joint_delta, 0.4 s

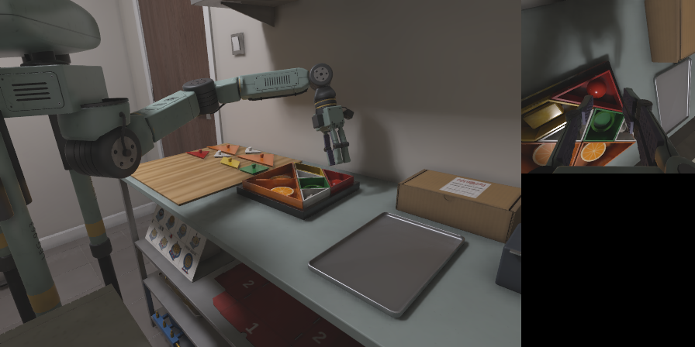R joints -61 103 89 74 59 84 -25, 807 150 101, 8 -36 -93, 19 -91 37, 48. Torso joints 619. Base. Camera 470 -673 369, 12 94 -33, 99 -15 -6

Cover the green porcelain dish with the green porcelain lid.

R517501500503500498495500 B500501511
